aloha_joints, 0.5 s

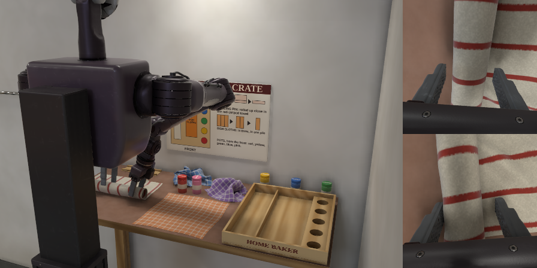R joints 84 8 -119 93 -41 -6 83, 390 96 31, 0 34 -94, 100 -1 0, 63. L joints 89 44 -119 102 -68 3 56, 388 221 49, -20 0 -98, 98 -1 -20, 60. Torso joints 830. Base. Camera -828 -661 672, 89 35 -28, 37 -93 0
[1.555, 0.776, -2.070, 1.788, -1.188, 0.049, 0.977, 0.54, 1.463, 0.142, -2.069, 1.623, -0.715, -0.097, 1.441, 0.57, 0.830, 0.000, 0.000, 0.000]

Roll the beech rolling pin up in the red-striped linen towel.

[1.543, 0.964, -2.105, 2.084, -1.011, -0.392, 1.020, 0.54, 1.463, 0.142, -2.069, 1.622, -0.714, -0.096, 1.440, 0.57, 0.830, 0.000, 0.000, 0.000]
